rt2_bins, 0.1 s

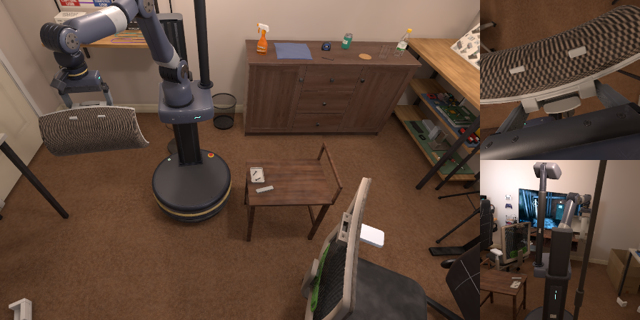R 490 -249 1249, 1 -1 -100, 0 -100 1, 107. Base. Camera 1262 83 1783, -66 15 -74, 18 98 4

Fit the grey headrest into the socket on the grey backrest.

0 129 128 128 128 128 128 31 145 117 137
